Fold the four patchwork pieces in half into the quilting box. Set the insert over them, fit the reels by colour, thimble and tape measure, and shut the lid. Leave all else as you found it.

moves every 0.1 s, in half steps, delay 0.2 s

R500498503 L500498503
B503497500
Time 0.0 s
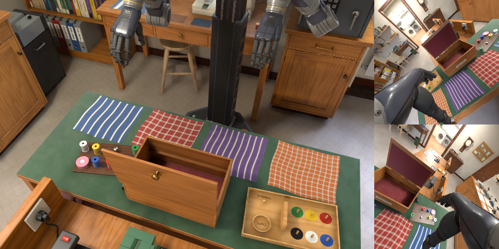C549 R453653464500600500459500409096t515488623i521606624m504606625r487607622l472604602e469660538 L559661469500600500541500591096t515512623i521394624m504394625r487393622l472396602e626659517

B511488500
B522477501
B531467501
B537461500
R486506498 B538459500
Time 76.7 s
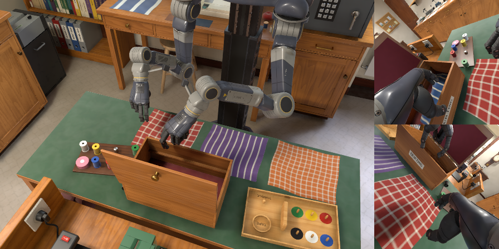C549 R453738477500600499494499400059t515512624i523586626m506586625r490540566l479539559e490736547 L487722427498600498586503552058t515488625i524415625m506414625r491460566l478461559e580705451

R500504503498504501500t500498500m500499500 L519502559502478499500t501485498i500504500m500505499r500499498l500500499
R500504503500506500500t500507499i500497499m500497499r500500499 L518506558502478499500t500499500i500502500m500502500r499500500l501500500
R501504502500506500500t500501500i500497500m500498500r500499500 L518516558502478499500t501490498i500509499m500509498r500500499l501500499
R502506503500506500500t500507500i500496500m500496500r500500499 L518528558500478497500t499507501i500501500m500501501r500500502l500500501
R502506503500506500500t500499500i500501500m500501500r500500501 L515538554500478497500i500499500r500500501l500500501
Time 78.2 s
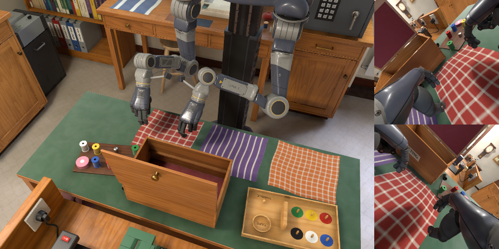C549 R452746478500600499481499402045t515517624i523577625m507577625r490540567l479539559e496737554 L497746460499600498555502583045t515483624i524423625m506423625r490460566l479461560e584724470

hold
R501500502 L500500500
R501508502 L501510502
R504522502 L503522500
R504536502 L504534502502502499500e513506507
R504544502 L504542502e515508509
R503538500 L503538500e514510512
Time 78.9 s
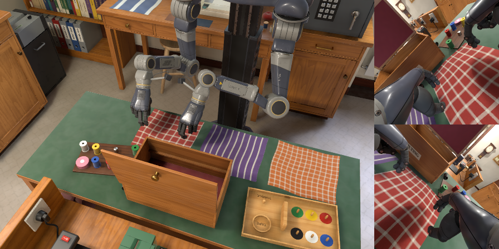C549 R452749478500600499481499402045t515517624i523577625m507577625r490540567l479539559e497737555 L497749460499600498555502583045t515483624i524423625m506423625r490460566l479461560e585725472

R501528502498500501500 L502528503e510508513
R501514502 L503514500e505504506
Le503500500
L501500502
hold
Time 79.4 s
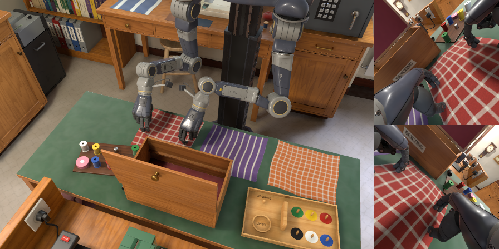C549 R453758478500600498481498402045t515517624i523577625m507577625r490540567l479539559e501737560 L497758460500600499556501583045t515483624i524423625m506423625r490460566l479461560e588727474

hold
R501500502 L501500502
R501504502 L501504502
R501506502 L501506502
R501504502 L501506502
R501506502t500499501
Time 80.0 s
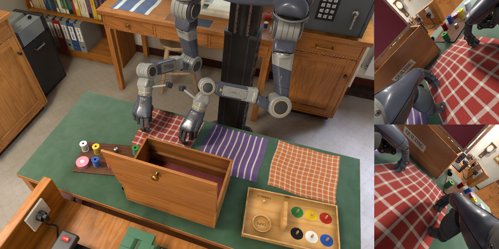C549 R453758478500600498481498402045t515517624i523577625m507577625r490540567l479539559e501737560 L497758460500600499556501583045t515483624i524423625m506423625r490460566l479461560e589727474

hold
L501506502
hold
hold
R501506502t500504500i500495500m499495500 Lt500495500i500505500m500505500
Rt500505500
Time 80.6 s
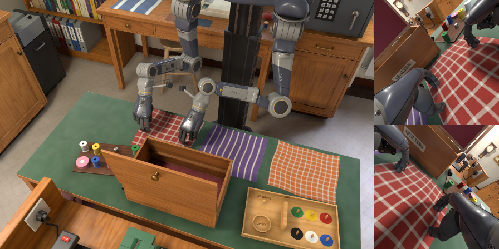C549 R453758478499600498481498402045t515517624i523577625m507577625r490540567l479539559e501737560 L497758460500600499556501583045t515483624i524423625m506423625r490460566l479461560e588727474

R501504502i500495500 L501504502i500505500m500505500
Rt500505500i500495500m500496500 Lt501495500i500505500m500505500
Rt500505500i500495500m500496500 Li500505500m500505500
Rt500506500i500495500m500496500 Lt501500500i500505500m500505500
R500504500i500495500m500496500 Li500505500m500505500
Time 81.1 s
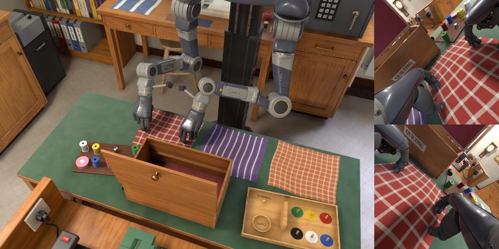C549 R453758479500600499481499402037t515519625i523570625m506571625r490540567l479539559e501737559 L497758460500600499556501583037t514482624i524430625m506429625r490460566l479461560e588727474

Rt500502499i500495500m500496500 Li500505500m500505500
Ri500495500m500496500 Li500505500m500505500
Ri500495500m500496500 Li500505500m500505500
Rt500502500i500495500m500496500 Li500505500m500505500
Rt500502500i500495500m500496500 Li500505500m500506500
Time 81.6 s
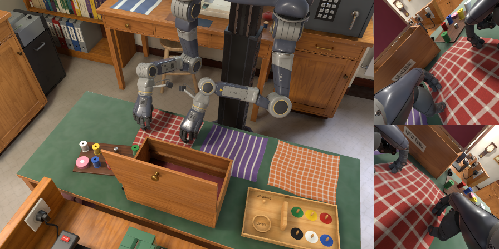C549 R453758478500600499481499402030t515519624i523562626m506564625r490540567l479539559e501737559 L497758460500600499556501583031t514483624i524437625m506437626r490460566l479461560e588727474

Ri500494500m500496500 Li500506500m500506500
Ri500494500m500496500 Li500506500m500506500
R501504502i500494499m500496500 L502506503i500506500m500506500
R501506502i500493499m500495500 Li500507499m500506499
Ri500493499m500495500 Li500507499m500506500
